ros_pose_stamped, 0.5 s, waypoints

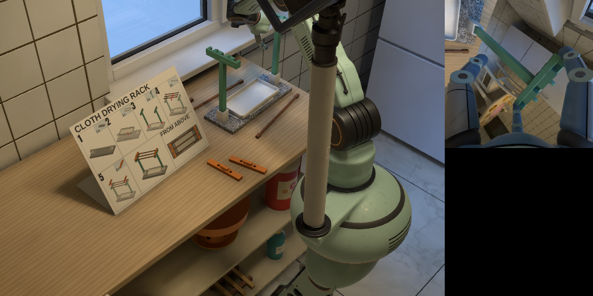R 540 -361 268, 3 -78 -63, 2 -63 78, 135, tips 0 -66 150, 73 35 146, -72 35 147. Base. Camera -539 1035 1289, 51 -54 -67, -72 -69 0
pose: {position: {x: 0.5399, y: -0.3610, z: 0.2677}, orientation: {x: 0.903, y: 0.018, z: 0.009, w: 0.430}}
gripper: {position: 0.1352}
thumb: {thumb_x: 0.0000, thumb_y: -0.0662, thumb_z: 0.1503}
index: {index_x: 0.0727, index_y: 0.0349, index_z: 0.1464}
middle: {middle_x: -0.0719, middle_y: 0.0351, middle_z: 0.1467}
base: {forward: 0.0000, left: 0.0000, turn_left: 0.000}

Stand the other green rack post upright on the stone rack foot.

pose: {position: {x: 0.5399, y: -0.3611, z: 0.2555}, orientation: {x: 0.903, y: 0.018, z: 0.010, w: 0.430}}
gripper: {position: 0.1204}
thumb: {thumb_x: 0.0000, thumb_y: -0.0668, thumb_z: 0.1500}
index: {index_x: 0.0584, index_y: 0.0336, index_z: 0.1504}
middle: {middle_x: -0.0574, middle_y: 0.0333, middle_z: 0.1505}
base: {forward: 0.0000, left: 0.0001, turn_left: 0.000}
